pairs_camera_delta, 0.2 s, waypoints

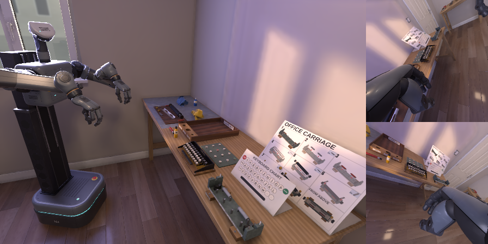R -436 0 908, -5 92 40, 98 12 -17, 22, tips 16 27 123, 25 66 124, 6 66 124, -13 40 67. L -392 -137 1224, -4 91 42, -91 -21 35, 22, tips 17 -27 123, 25 -66 124, 6 -66 125, -13 -40 66. Base. Camera 630, 5 -91 -41

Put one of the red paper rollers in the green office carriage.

R: position x=+2 y=+2 z=+1 rotation rx=+0.1 ry=-0.3 rz=+0.2 grip=+1 thumb thumb_x=+0 thumb_y=+0 thumb_z=+1 index index_x=+0 index_y=-1 index_z=+0 middle middle_x=+0 middle_y=+0 middle_z=+0 ring ring_x=+0 ring_y=+0 ring_z=-1 | L: position x=+2 y=+2 z=+0 rotation rx=+0.1 ry=-0.1 rz=+0.2 grip=+1 thumb thumb_x=+0 thumb_y=+0 thumb_z=+0 index index_x=+0 index_y=+0 index_z=+0 middle middle_x=+0 middle_y=+0 middle_z=-1 ring ring_x=+0 ring_y=+1 ring_z=+0 | base forward=+68 left=+2 turn_left=+4.9
